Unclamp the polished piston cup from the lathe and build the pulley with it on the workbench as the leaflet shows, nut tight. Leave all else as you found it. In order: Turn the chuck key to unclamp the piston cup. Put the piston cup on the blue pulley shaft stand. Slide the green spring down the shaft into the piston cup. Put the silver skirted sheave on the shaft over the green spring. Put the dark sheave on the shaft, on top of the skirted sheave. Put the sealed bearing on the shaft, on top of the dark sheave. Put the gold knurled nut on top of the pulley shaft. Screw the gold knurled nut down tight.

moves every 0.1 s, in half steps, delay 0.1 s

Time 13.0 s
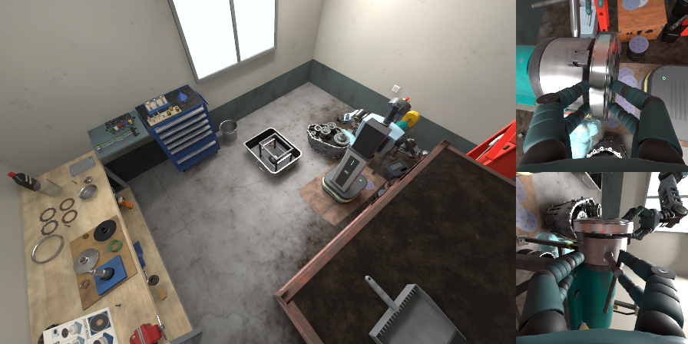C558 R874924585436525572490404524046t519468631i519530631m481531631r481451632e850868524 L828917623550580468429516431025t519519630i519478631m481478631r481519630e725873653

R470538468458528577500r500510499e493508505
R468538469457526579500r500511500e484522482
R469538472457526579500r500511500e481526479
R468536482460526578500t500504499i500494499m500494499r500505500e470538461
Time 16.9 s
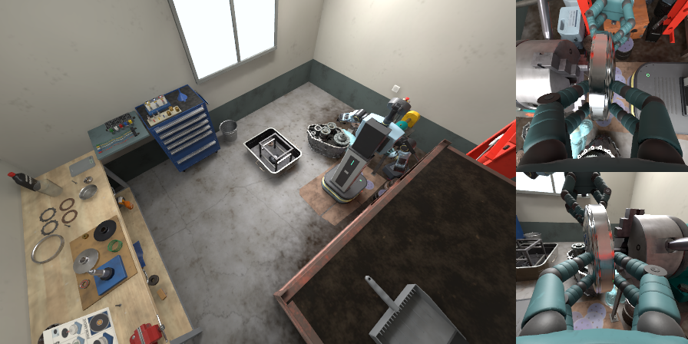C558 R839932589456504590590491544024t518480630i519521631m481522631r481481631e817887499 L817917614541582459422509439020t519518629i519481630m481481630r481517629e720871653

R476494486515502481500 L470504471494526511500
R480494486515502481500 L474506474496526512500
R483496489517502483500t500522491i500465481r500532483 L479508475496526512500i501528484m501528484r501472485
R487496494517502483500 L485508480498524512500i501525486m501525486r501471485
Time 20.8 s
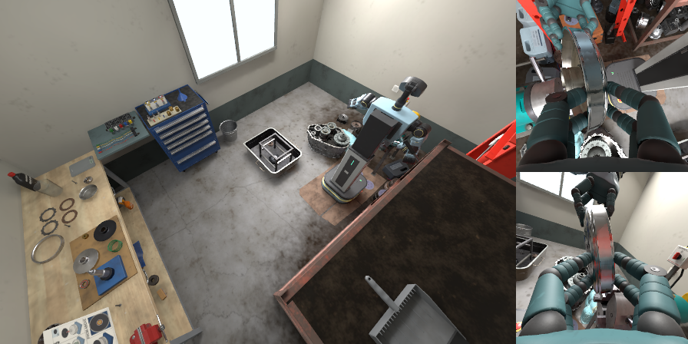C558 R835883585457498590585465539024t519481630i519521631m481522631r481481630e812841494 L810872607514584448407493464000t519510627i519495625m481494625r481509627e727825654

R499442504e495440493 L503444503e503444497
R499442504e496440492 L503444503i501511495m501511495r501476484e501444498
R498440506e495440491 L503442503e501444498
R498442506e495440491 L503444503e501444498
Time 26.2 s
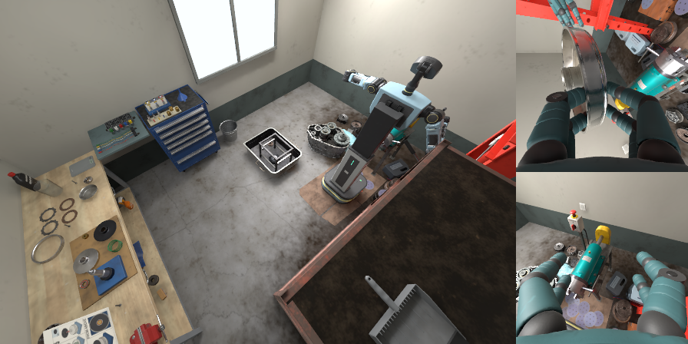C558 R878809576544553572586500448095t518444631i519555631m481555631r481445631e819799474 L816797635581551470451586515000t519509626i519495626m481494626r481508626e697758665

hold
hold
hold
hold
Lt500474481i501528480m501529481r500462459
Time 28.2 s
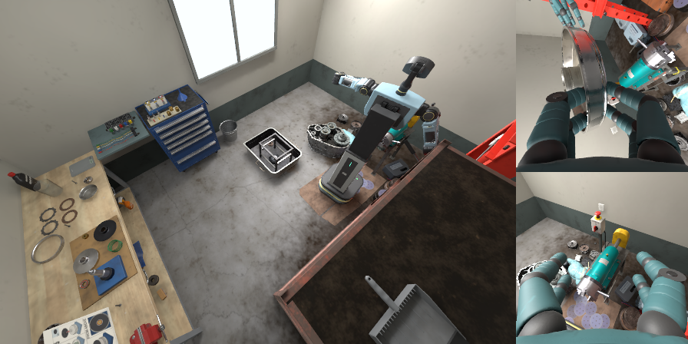C558 R855809599529553579594500466095t518444631i519555631m481555631r481445631e818799487 L784797645585551485450586505000t519509626i519495626m481494626r481508626e661758651

B468521575
B467521577
B467521577
L498500506499500494500 B467521576
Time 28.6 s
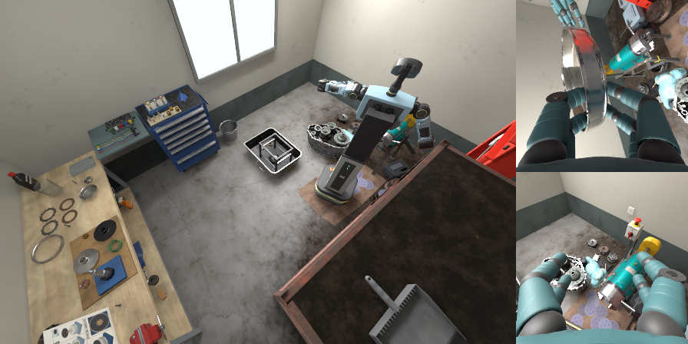C558 R825809620510553584599500488095t518444631i519555631m481555631r481445631e814799502 L744797648586550505450586493000t519509626i519495626m481494626r481508626e623758626

Lt500474480i501528481r500462458 B469521572
B472519565
L503500505 B475517556
B480514547
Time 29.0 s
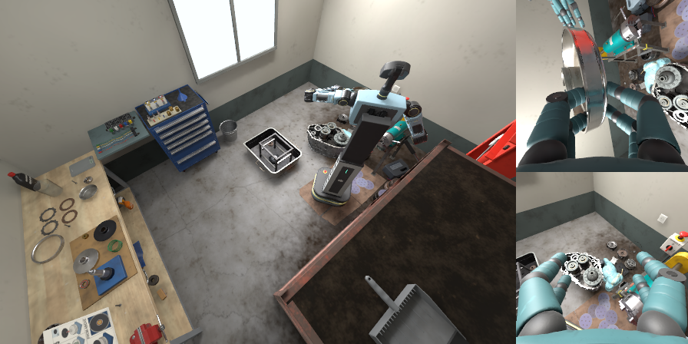C558 R793808631494553584600499508095t518444631i519555631m481555631r481445631e807799514 L709797643584550522453587484000t519509626i519495626m481494626r481508626e596760599

B485510536
L499500504 B490507525
B495503512
B498504506
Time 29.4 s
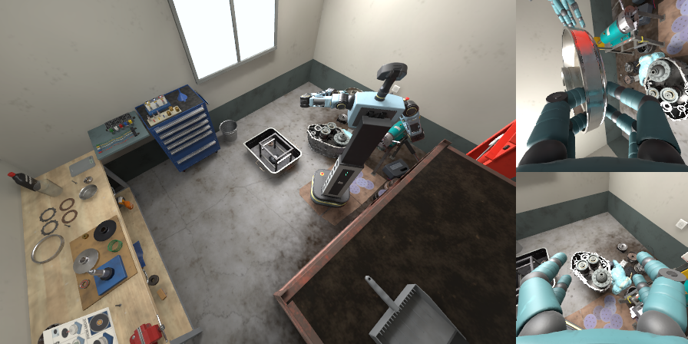C558 R782809634487553584599500516095t518444631i519555631m481555631r481445631e804799518 L697797639582550529454587480000t519509626i519495626m481494626r481508626e587759586

B498510508
L497500507 B495519517
B492528526
L478500502 B488537533
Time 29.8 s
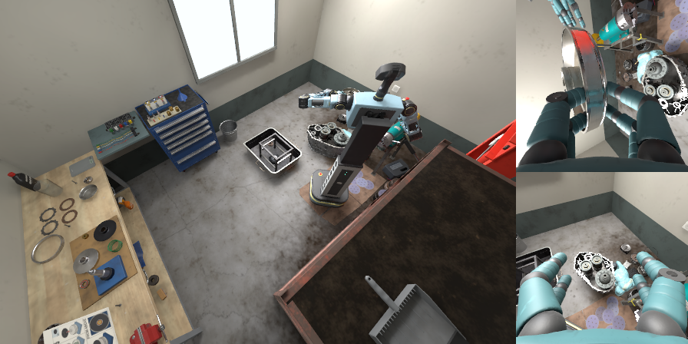C558 R771809638483553583598500520095t518444631i519555631m481555631r481445631e797799522 L687797639580551532455586478000t519509626i519495626m481494626r481508626e577759579

B486546540
B485553546
B482557551
L510492488 B479559554
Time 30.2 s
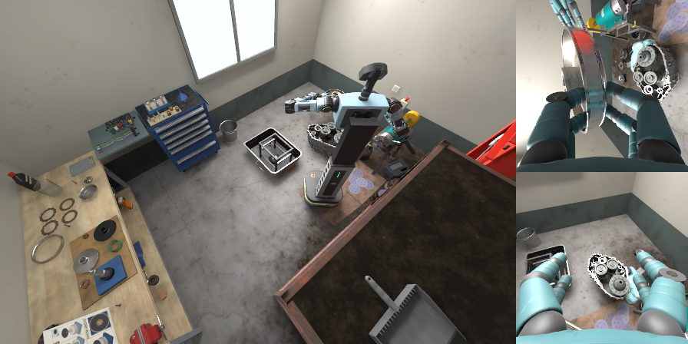C558 R731809645472554580594500533095t518444631i519555631m481555631r481445631e775798530 L646798635575550542458586472000t519509626i519495626m481494626r481508626e549758560

L511492486 B478562557
Li501527481r500462456 B477564560
B477564559
B477562557
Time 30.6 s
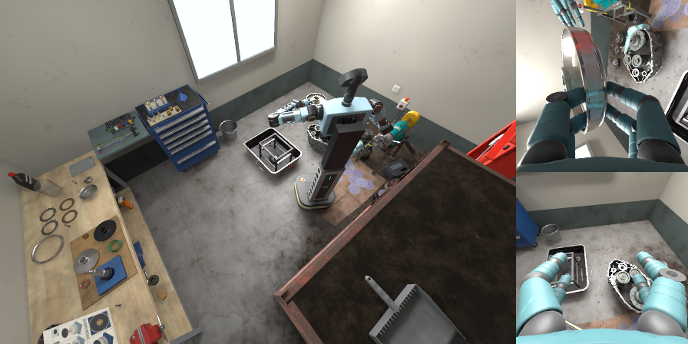C558 R682808642459553574587499549095t518444631i519555631m481555631r481445631e747797539 L599797617567550556464587465000t519509626i519495626m481494626r481508626e518761530

L523496506503502497500 B479560555
B481557552
L537490483 B483552547
L535496492504504498500 B485546542
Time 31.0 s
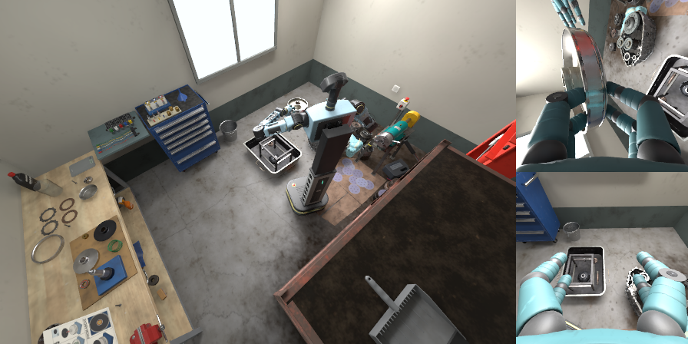C558 R640808635448553567579499562095t518444631i519555631m481555631r481445631e721795541 L561797597558549565471587460000t519509626i519495626m481494626r481508626e495761498

L531502507 B488539536
R508508506 L526504513 B491532528
L524502512504504501500 B494523520
Li501527482m501528482 B496513512
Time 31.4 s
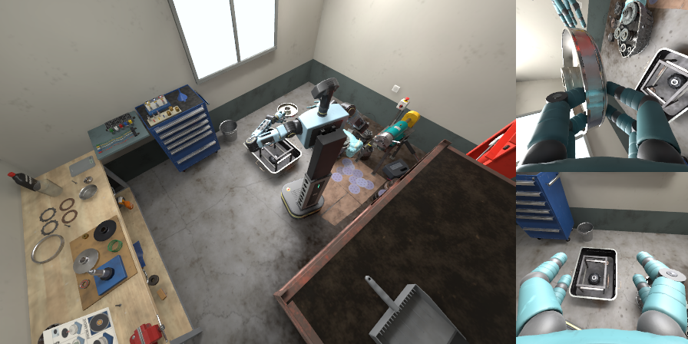C558 R616809628442553562573499568095t518444631i519555631m481555631r481445631e705795541 L542797584553549569476587457000t519509626i519495626m481494626r481508626e485764479

R513504497 L526498503 B499506505
B502506505
L522500505506502502500 B505512511
L509502505506502502500 B507521519
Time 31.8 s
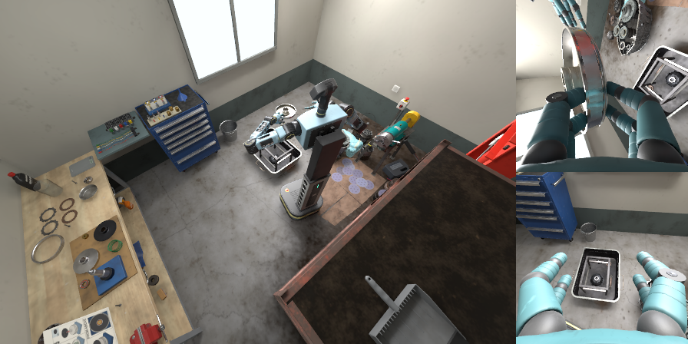C558 R612809627440553560571500570095t518444631i519555631m481555631r481445631e701796543 L540797582550550571475587457000t519509626i519495626m481494626r481508626e482764475

L501502498 B509530526
L502500494504502495500 B512537532
B514543538
L509496502 B515548543
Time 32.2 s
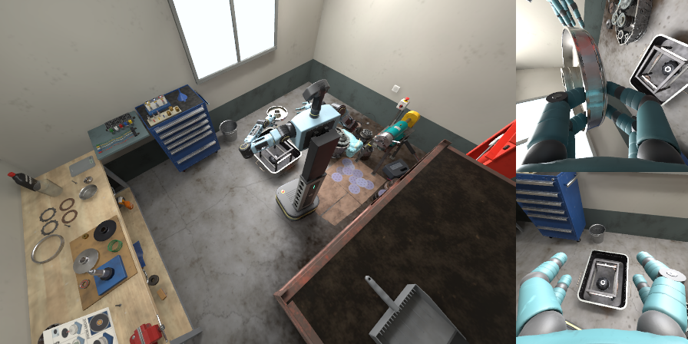C558 R584809625435553555564500577095t518444631i519555631m481555631r481445631e679797550 L517797573544550575478587455000t519509626i519495626m481494626r481508626e468762461

L497498503 B516554547
R485494490 L485498490504498495500 B517558550
L479496481 B518561553
L489492481 B518563555
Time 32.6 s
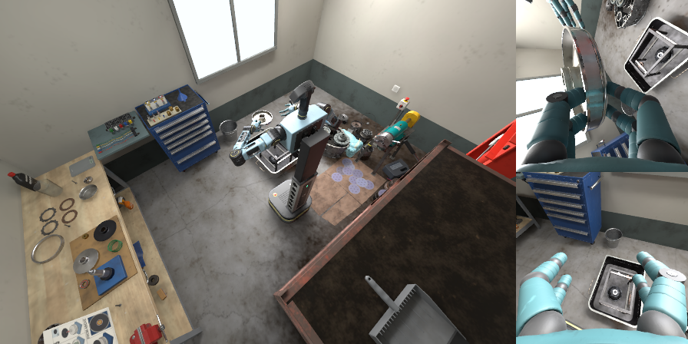C558 R538809617428554544552500585095t518444631i519555631m481555631r481445631e644798556 L480798556532550580485586452000t519509626i519495626m481494626r481508626e450759436

B518563555
B518562554
B518559552
B517556549
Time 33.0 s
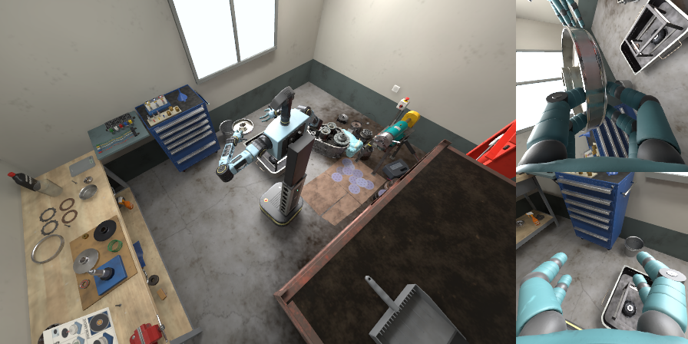C558 R493809600422553532538500593095t518444631i519555631m481555631r481445631e606798557 L444797529518550585494586450000t519509626i519495626m481494626r481508626e434758407

B516553546
B515548542
B513541536
B511534530
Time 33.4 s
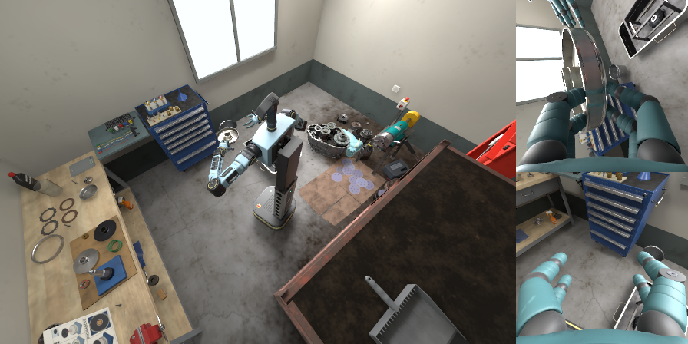C558 R458809581419554522526499597095t518444631i519555631m481555631r481445631e577798554 L419798505508550586500587450000t519509626i519495626m481494626r481508626e425758383

B509527524
B506519517
B504511510
R506500502 B503505505
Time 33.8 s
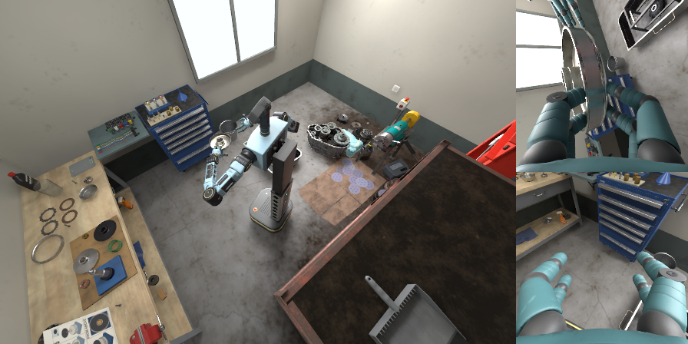C558 R445809572417554517520500598095t518444631i519555631m481555631r481445631e565797552 L410797494503550587503587450000t519509626i519495626m481494626r481508626e423758373

B506505506
B513509513
B521516521
B529522529
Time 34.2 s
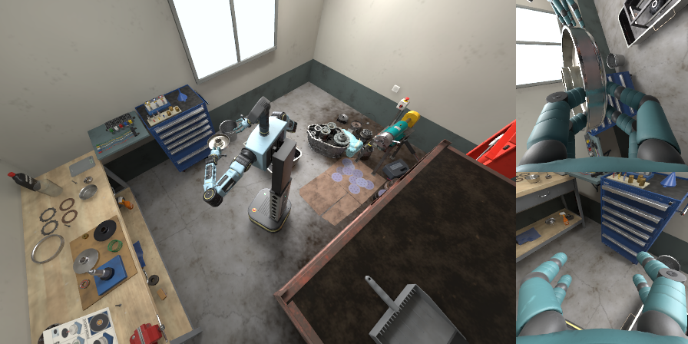C558 R437809570416553514517500599095t518444631i519555631m481555631r481445631e555798553 L405797491499550586504586450000t519509626i519495626m481494626r481508626e420759369

B535527536
Li501526483m501528482r500462455 B541532543
B546536548
B549539552
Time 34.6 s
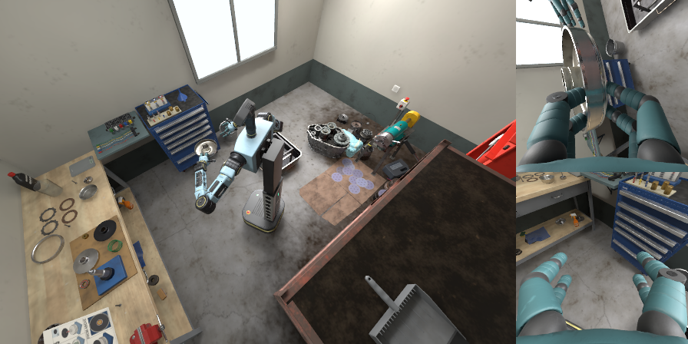C558 R401809557416553504504500600095t518444631i519555631m481555631r481445631e522798555 L378797475489550586511586451000t519509626i519495626m481494626r481507626e410759356

B551541554
B553543556
B554544557
B554543557
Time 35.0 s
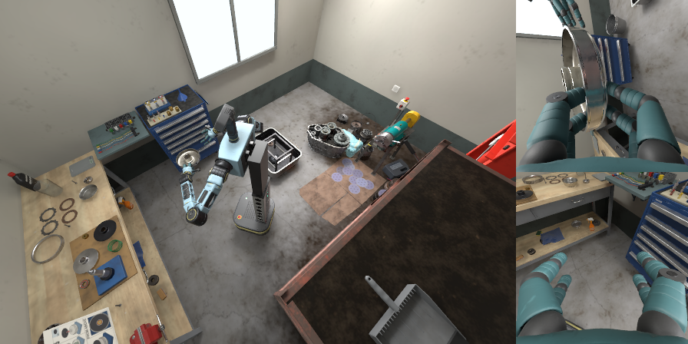C558 R358809533416553490488500599095t518444631i519555631m481555631r481445631e477798552 L350797449475550583519586453000t519509626i519495626m481494626r481507626e401758336

B552542555
B549539552
B545536547
B541532542
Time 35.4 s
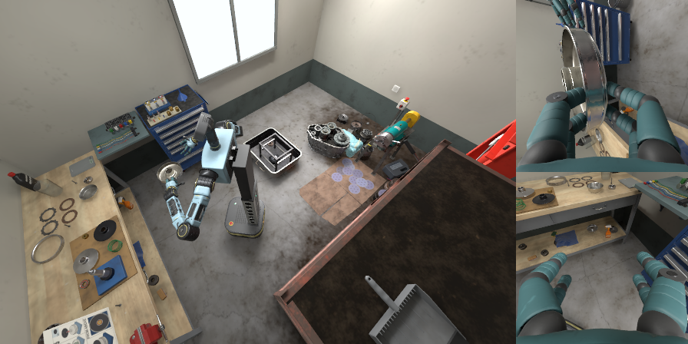C558 R321809504419554477472500596095t518444631i519555631m481555631r481445631e437798542 L326798419462550578526586457000t519509626i519495626m481494626r481508626e395758317

B535527536
B528522530
B521516522
B514510514
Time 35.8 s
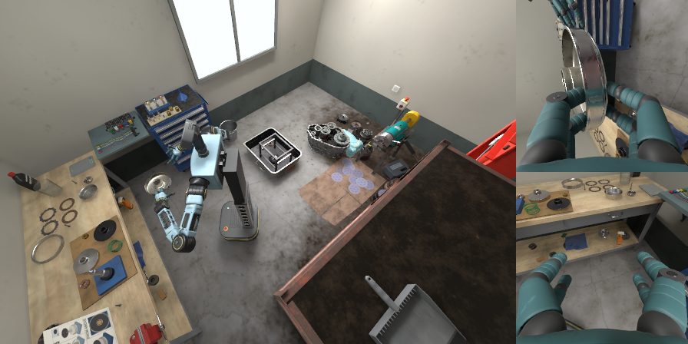C558 R302809484421554469464500593095t518444631i519555631m481555631r481445631e414798533 L315798400455550574530586460000t519509626i519495626m481494626r481508626e393758305

B507504507
B504501504
B509500508
B517500515
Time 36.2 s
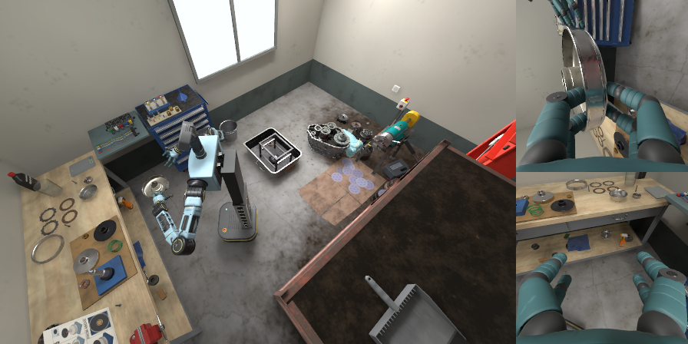C558 R299809482422553468462500592095t518444631i519555631m481555631r481445631e409798531 L314797398454550573530587460000t519509626i519495626m481494626r481507626e392758303

B525501522
B532502527
B539502533
B545502538
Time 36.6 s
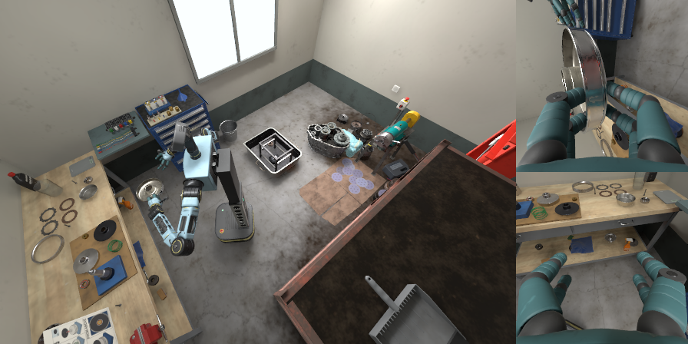C558 R281809471425553462454500589095t518444631i519555631m481555631r481445631e387798529 L303797388448550569534586463000t519509626i519495626m481494626r481507626e389759301

B549503543
B553503546
B556503549
B559504551
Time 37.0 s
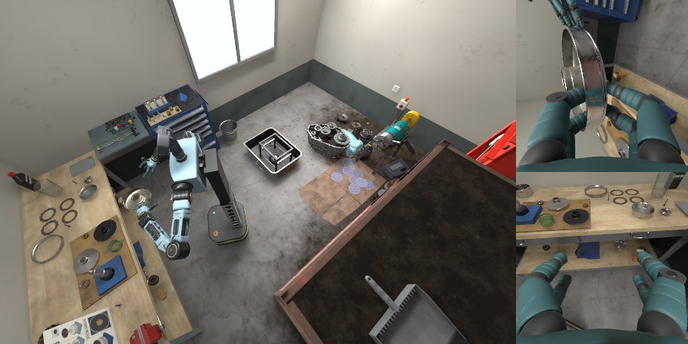C558 R255809450431553452443500582095t518444631i519555631m481555631r481445631e351798522 L287797371439550561538586467000t519509626i519495626m481494626r481507626e384759296

B561504553
B561504553
B560504553
B558504551
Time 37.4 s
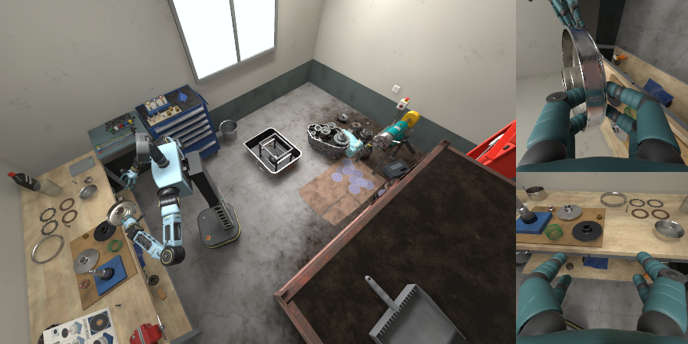C558 R227809421439554441430500572095t518444631i519555631m481555631r481445631e312798508 L271797348430550551543586474000t519509626i519495626m481494626r481507626e380758290

B556504549
B553503546
B549503542
B543502538
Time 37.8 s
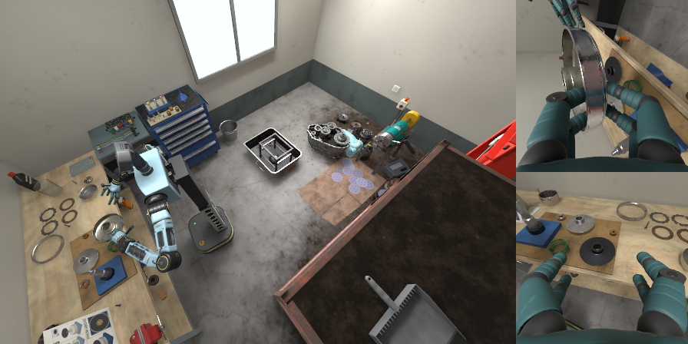C558 R207809392448554433421500561095t518444631i519555631m481555631r481445631e279798490 L261797326424550541546586480000t519509626i519495626m481494626r481507626e377758284

B538502533
B531501527
B524501521
L505494507501500506500 B517501515
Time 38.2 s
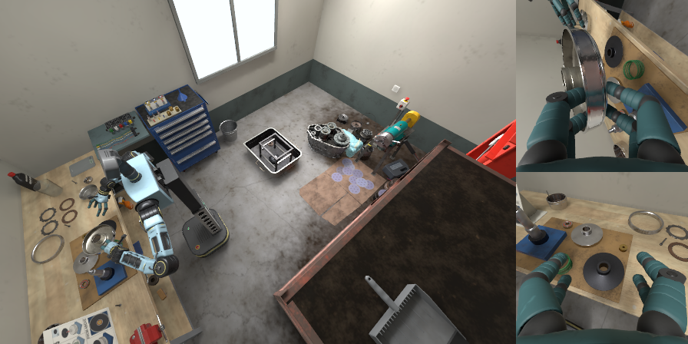C558 R197809373454554429416500555095t518444631i519555631m481555631r481445631e261798478 L257797312421550534548586484000t519509626i519495626m481494626r481507626e376758280

B510500508
hold
hold
hold
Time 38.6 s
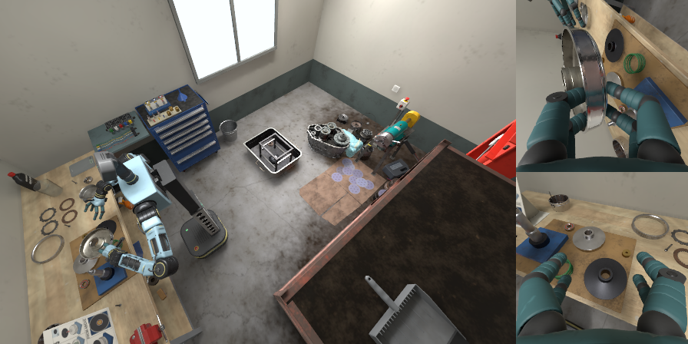C558 R196809370455553429415500553095t518444631i519555631m481555631r481445631e258798475 L256797310420550533548587485000t519509626i519495626m481494626r481507626e375758279

hold
hold
hold
hold
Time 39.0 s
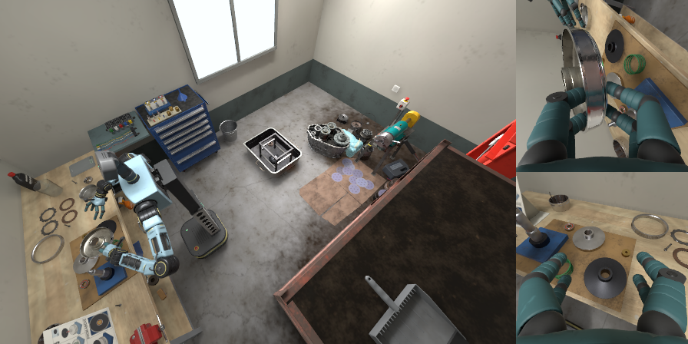C558 R196809370455554429415500553095t518444631i519555631m481555631r481445631e257798475 L256797310420550533548587485000t519509626i519495626m481494626r481507626e375758279

hold
hold
L505494504 B502501500
B511503501
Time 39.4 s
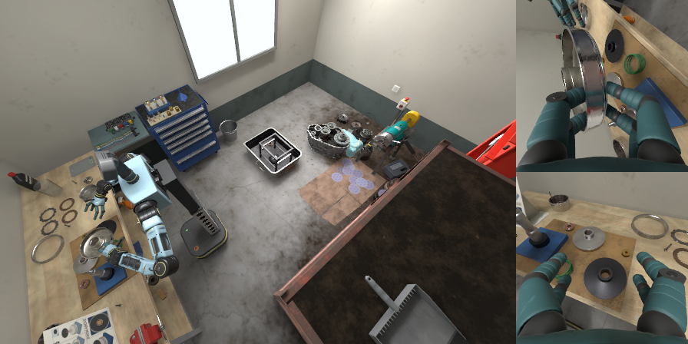C558 R196809371455553429415500553095t518444631i519555631m481555631r481445631e257798475 L256797310420550533548587485000t519509626i519495626m481494626r481507626e375758279

B523506503
Li501526484m501528482 B535509505
B544512506
B550513506
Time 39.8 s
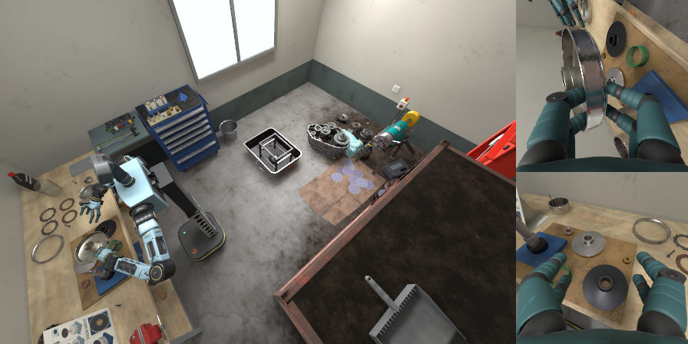C558 R187809359456553428415500552095t518444631i519555631m481555631r481445631e247798463 L249797299419550532548587485000t519509626i519495626m481494626r481507626e368758269

B552514506
B550513506
B544512506
L507492511 B535509505
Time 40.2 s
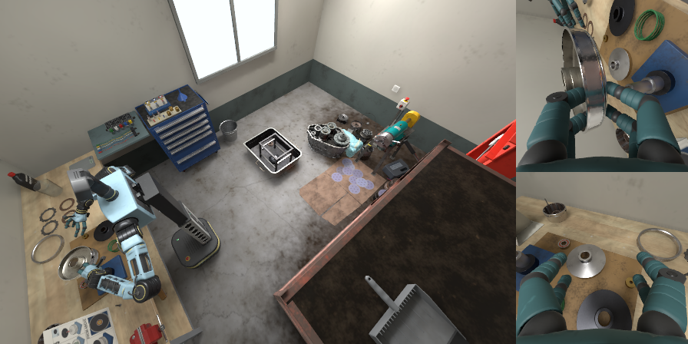C558 R173810338457554427414500551095t518444631i519555631m481555631r481445631e232798445 L236798279419550531548586486000t519509626i519495626m481494626r481507626e356757253

B525507503
B512503501
hold
hold
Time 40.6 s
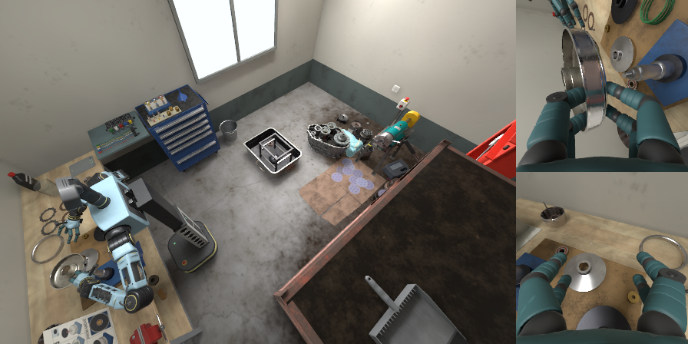C558 R170809331457554427414500550095t518444631i519555631m481555631r481445631e228797439 L232798273419550530548587487000t519509626i519495626m481494626r481507626e353757247

hold
hold
hold
hold
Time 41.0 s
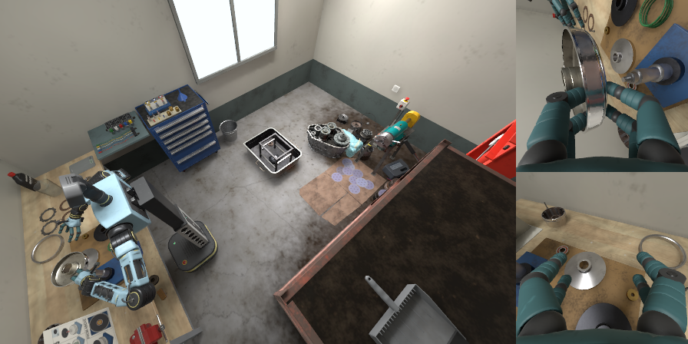C558 R170809333457553427414500550095t518444631i519555631m481555631r481445631e228798439 L233797274419550530548587486000t519509626i519495626m481494626r481507626e353758248

hold
hold
hold
hold
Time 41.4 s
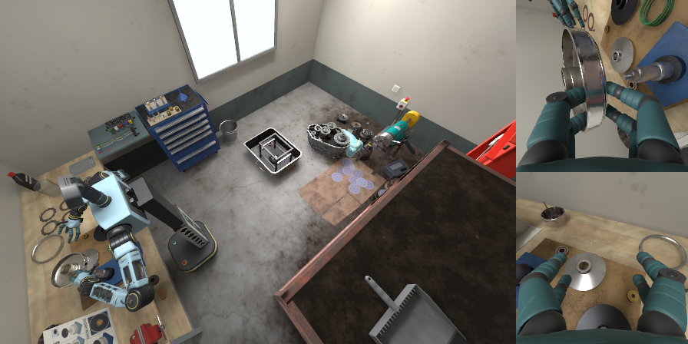C558 R170809332457553427414500550095t518444631i519555631m481555631r481445631e228798439 L233797274419550530548587486000t519509626i519495626m481494626r481507626e353758248

hold
hold
hold
R509504502 L517508501
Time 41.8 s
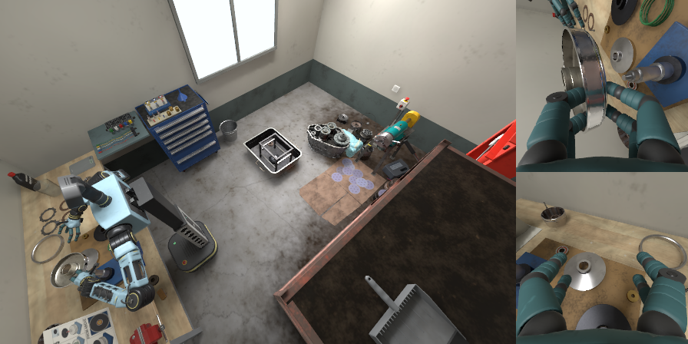C558 R170809332457554427414500550095t518444631i519555631m481555631r481445631e228798439 L233798274419550530548587486000t519509626i519495626m481494626r481507626e353758248

R517508504 L532520502502500507500
R526516503500498500500 L544534502
R536524500 L550540502501500508500
R546532501501496498500 L546550501
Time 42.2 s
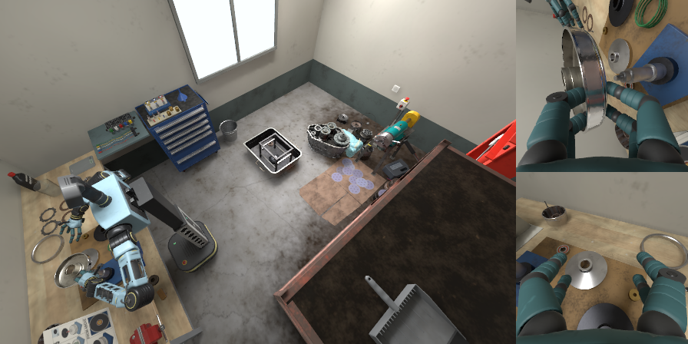C558 R173812332458554427413500550095t518444631i519555631m481555631r481445631e230798439 L238802274418549531547587487000t519509626i519495626m481494626r481507626e355750248

R551538500501496498500 L538556500
R558544501501494498500 L526568500501498506500
R561546501501494498500 L512576502
R562546499500494500500 L503582505i501527483m501528482
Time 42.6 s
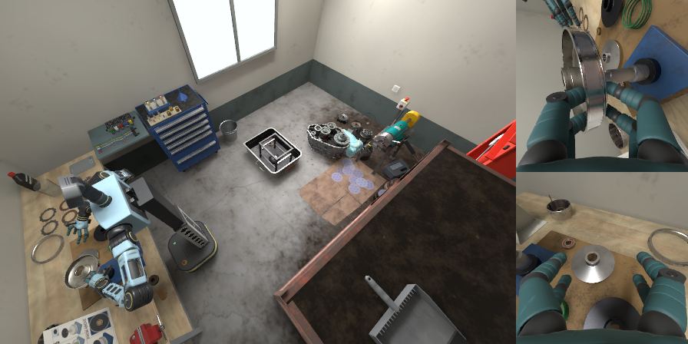C558 R181818332460554426412500548095t518444631i519555631m481555631r481445631e237799441 L244813273417548530546588487000t519509626i519495626m481494626r481507626e356750248

R562546499503494500500 L498582506e496588515
R564548500 L497582507e496590520
R564548500501494498500 L497582507e496588525
R564548500501494498500 L497576507e497584529
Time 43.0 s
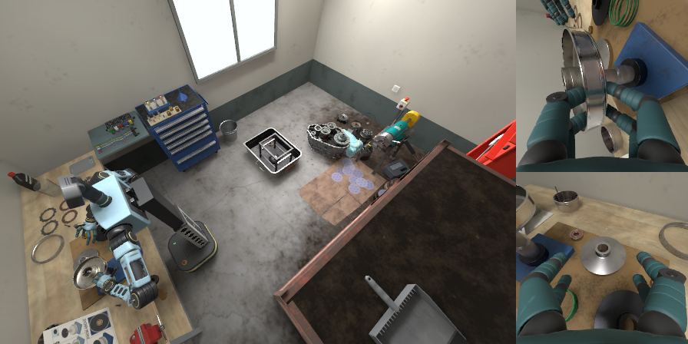C558 R191826331462555426411500545095t518444631i519555631m481555631r481445631e245799441 L244827273417547530545588487000t519509626i519495626m481494626r481507626e356762251

R564548500501494498500 L498568506e497572529
R561548501501494498500 L498552506e499560527
R564548500501494498500 L499538504e500546523
R562548499500494500500 L499526504e501538521
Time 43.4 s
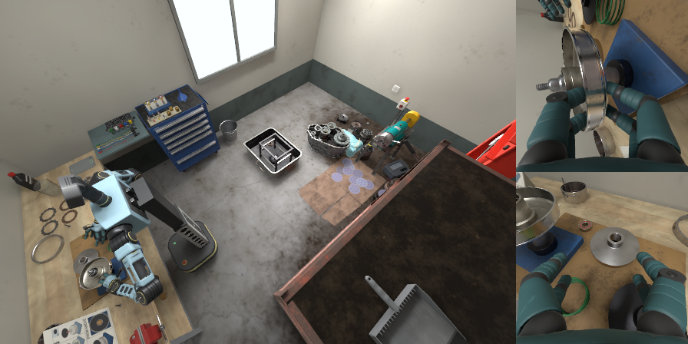C558 R200833331465556425409500542095t518444631i519555631m481555631r481445631e252799442 L244837273417547530546588487000t519509626i519495626m481494626r481507626e355772254

R562546499500494500500 L499524504e501534521
R561546501501494498500 L498524506e500536523
R558542501 L499530504e500540526
R550538502501496498500 L499534504e497544529
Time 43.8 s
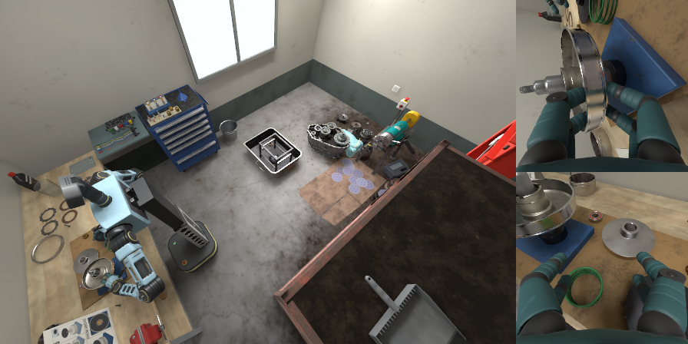C558 R210841330467557424408500540095t518444631i519555631m481555631r481445631e258798441 L243842273417547530546588487000t519509626i519495626m481494626r481507626e355776256

R546534501 L499538504e497544529
R538528500501496498500 L500536503e497540529
R533524501 L499532504e497538529
R526518503 L499524504e497532526
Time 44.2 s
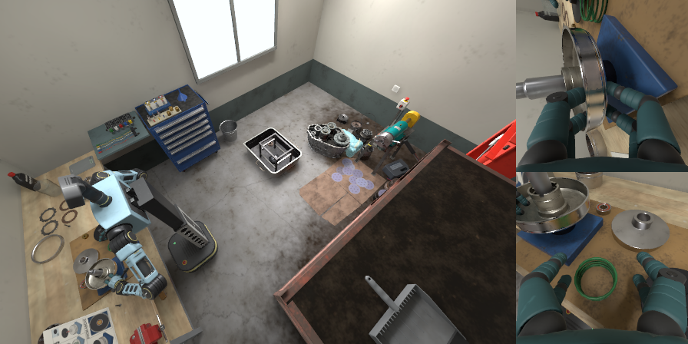C558 R216846330469557424408500538095t518444631i519555631m481555631r481445631e262797441 L243848273417547530546588487000t519509626i519495626m481494626r481507626e354782260

R519512502500498500500 L500518503e500526523
L500510503e499518517
Le502514514
Le502510510
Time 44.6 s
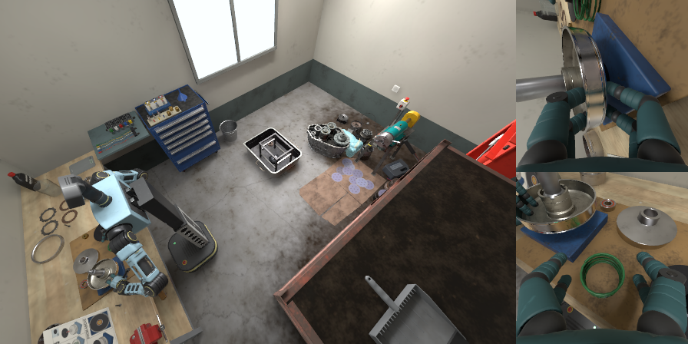C558 R218847330469557424407500537095t518444631i519555631m481555631r481445631e263797440 L243851273417547530546588487000t519509626i519495626m481494626r481507626e353784261

Le502508510
R500500503 Le502508507
Le502506507
Le502506507
Le501506508
Le501508508
Le501508508
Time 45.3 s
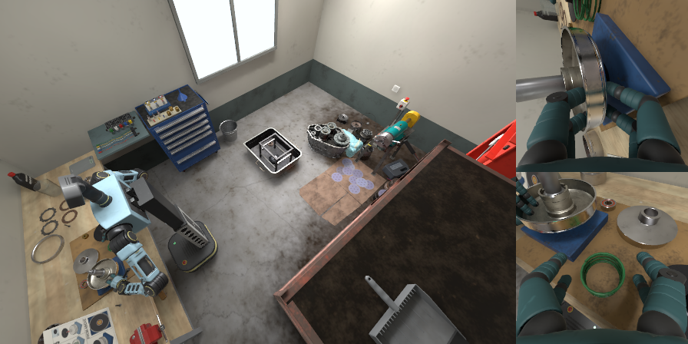C558 R218848330470557424407500537095t518444631i519555631m481555631r481445631e263797440 L243851273417547530545588487000t519509626i519494626m481493626r481507626e353784262

Le502506507
Le502506507
Le502506507
R502498504 Le502506507
R502496507 Le502506507
Le501506506
R502496507 Le501506506
